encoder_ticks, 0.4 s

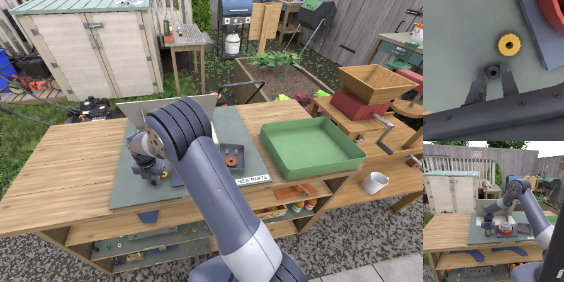R joints -32 50 75 0 55 47, 500 276 29, 0 0 -100, -27 -96 0, 24. Torso joints 531. Base. Camera 22 137 690, 70 -16 -70, -22 -98 0
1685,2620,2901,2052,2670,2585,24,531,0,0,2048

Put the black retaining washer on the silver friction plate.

1715,2551,2900,2052,2740,2555,0,531,0,0,2048
